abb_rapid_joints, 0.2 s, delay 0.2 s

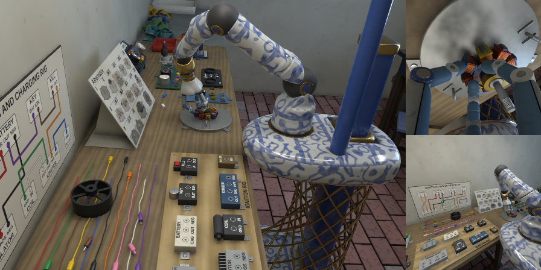R joints -11 50 -51 107 30 52 105, 392 -233 58, -27 -10 -96, -89 -34 29, 26, tips 0 -21 146, 18 10 147, -18 11 146. Torso joints 584. Base. Camera 412 1113 743, -3 -86 -52, -100 0 5
MoveAbsJ [-10.5,50.2,-51.0,107.2,30.0,52.0,105.4], vmax, fine, tool0;
g_MoveTo 26.1;
Set_thumb [0.0,-20.7,146.3];
Set_index [18.5,10.4,146.7];
Set_middle [-18.4,10.8,146.4];
Set_torso [583.6];
Set_base [0.0,0.0,0.0];

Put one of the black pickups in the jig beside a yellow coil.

MoveAbsJ [-10.4,49.5,-51.4,108.0,29.7,51.8,104.8], vmax, fine, tool0;
g_MoveTo 26.0;
Set_thumb [0.0,-20.8,146.3];
Set_index [18.2,10.4,146.7];
Set_middle [-18.1,10.5,146.3];
Set_base [0.0,0.1,0.0];
